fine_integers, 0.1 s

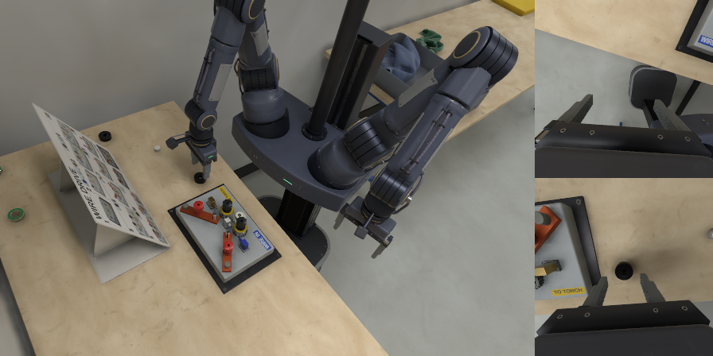R 324 -174 908, 0 0 -100, -23 -97 0, 58. L 241 330 994, 0 0 -100, 0 -100 0, 110. Base. Camera 834 376 1791, -55 -33 -77, -65 75 15
32442,-17363,90830,-31183,3559,-26,5800,24061,33014,99435,-31412,1,32,11000,0,0,0

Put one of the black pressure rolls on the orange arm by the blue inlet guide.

32475,-17401,89028,-31182,3565,-21,5800,24044,33017,99439,-31414,0,26,11000,0,4,-3
